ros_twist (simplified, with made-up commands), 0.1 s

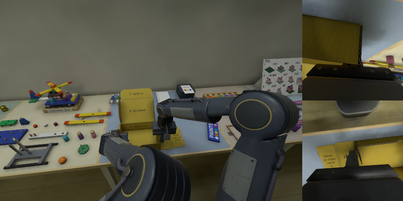R 442 -112 41, 0 4 -100, 2 100 4, 0. L 496 111 27, 68 -2 -74, -4 100 -6, 11. Base. Camera 56 -11 613, 78 -9 -61, -11 -99 0

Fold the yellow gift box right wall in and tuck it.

right_twist: {linear: {x: 0.017, y: -0.194, z: -0.014}, angular: {x: -0.15, y: 0.01, z: 0.01}}
right_gripper: {position: 0.000}
left_twist: {linear: {x: 0.000, y: 0.000, z: 0.000}, angular: {x: 0.00, y: 0.00, z: 0.00}}
left_gripper: {position: 0.009}
cmd_vel: {linear: {x: 0.000, y: 0.000}, angular: {z: 0.00}}
